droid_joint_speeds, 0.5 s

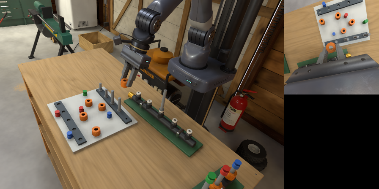R joints -11 33 87 -5 41 -168, 577 90 176, 34 1 -94, 5 -100 1, 29. Torso joints 520. Base. Camera 928 588 577, -53 -60 -60, -79 60 10

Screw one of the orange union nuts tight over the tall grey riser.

[-0.40, -0.33, 0.30, -0.06, 0.04, 0.18, 1.00, 0.000, 0.000, 0.000, 0.000]
